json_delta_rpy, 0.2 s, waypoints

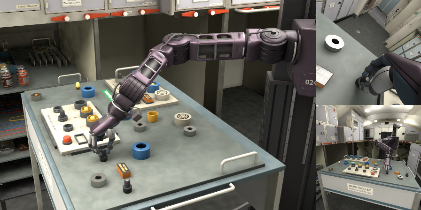R 400 -651 844, 0 0 -100, 45 -89 0, 12, tips 13 25 105, 20 50 105, 5 50 106, -8 34 56, -18 33 51. Base. Camera 1361 -347 1438, -90 -13 -41, -15 99 0

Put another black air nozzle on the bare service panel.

{"arm": {"position": {"x": 0.1, "y": -0.6, "z": 4.2}, "grip": 0.12, "thumb": {"thumb_x": 0.0, "thumb_y": -0.4, "thumb_z": -0.3}, "index": {"index_x": 0.0, "index_y": -5.0, "index_z": 0.0}, "middle": {"middle_x": 0.0, "middle_y": -0.2, "middle_z": -0.4}, "ring": {"ring_x": 0.0, "ring_y": 0.0, "ring_z": 0.2}, "little": {"little_x": 0.4, "little_y": -0.3, "little_z": -0.4}}, "base": {"forward": -0.1, "left": -0.1, "turn_left": 0.0}}
